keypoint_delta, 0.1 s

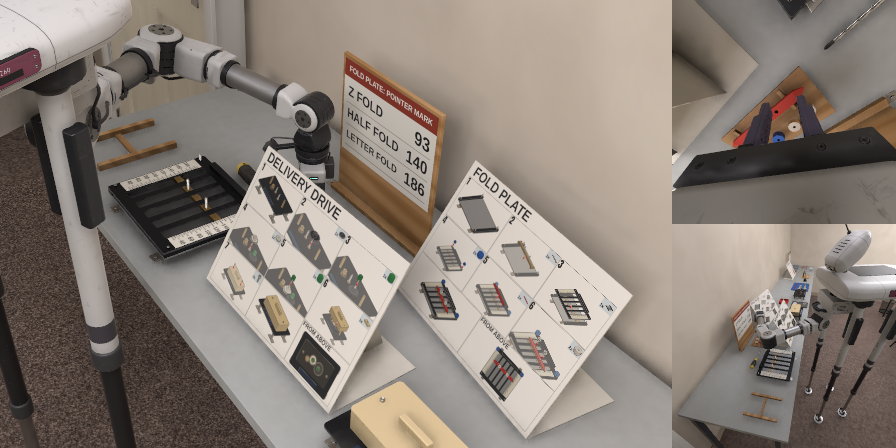R -17 1047 1448, -1 100 0, -9 0 100, 36. Base. Camera 1909, 2 60 80, 100 -3 0

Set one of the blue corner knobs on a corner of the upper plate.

R560504485496500501509500501 B500500500
